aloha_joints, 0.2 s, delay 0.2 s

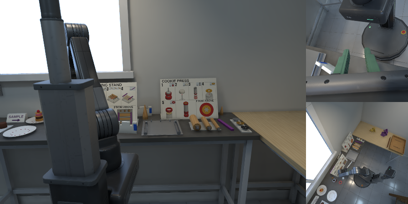R joints -41 40 87 -5 101 23, 367 156 170, -51 -54 -67, -43 83 -34, 30. Torso joints 480. Base. Camera -648 -303 496, 96 12 -26, 12 -99 -2
[-0.709, 0.693, 1.521, -0.079, 1.756, 0.396, 0.27, 0.480, 0.000, 0.000, 0.000]

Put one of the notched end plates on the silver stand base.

[-0.677, 0.720, 1.594, -0.253, 1.639, 0.102, 0.27, 0.480, 0.000, 0.000, 0.000]
